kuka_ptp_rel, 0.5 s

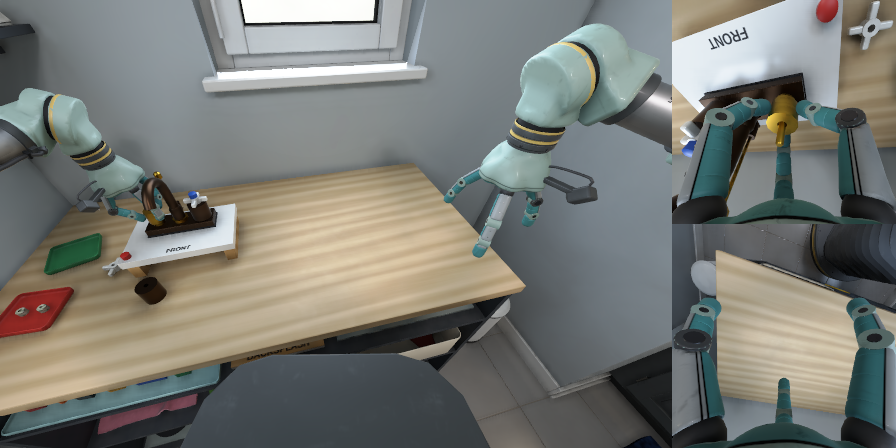R joints 105 54 -83 110 -123 133 100, 439 -281 202, 0 0 -100, 0 100 0, 142, tips 0 -82 147, 71 41 147, -71 41 147. L joints 101 58 -96 74 -115 104 104, 564 443 122, 13 -9 -99, -50 86 -14, 34, tips 0 24 146, 22 -12 146, -21 -13 146. Torso joints 311. Base. Camera 108 0 511, 72 -1 -69, -1 -100 0

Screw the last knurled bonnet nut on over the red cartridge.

L: PTP_REL {A1 2.42, A2 -0.27, A3 -4.19, A4 -0.26, A5 2.83, A6 -2.10, A7 -38.79}
L: GRIP(15.9)
L: SET_thumb({thumb_x 0.0, thumb_y -5.3, thumb_z -2.4})
L: SET_index({index_x -6.5, index_y 4.2, index_z -3.6})
L: SET_middle({middle_x 8.5, middle_y 4.3, middle_z -3.9})
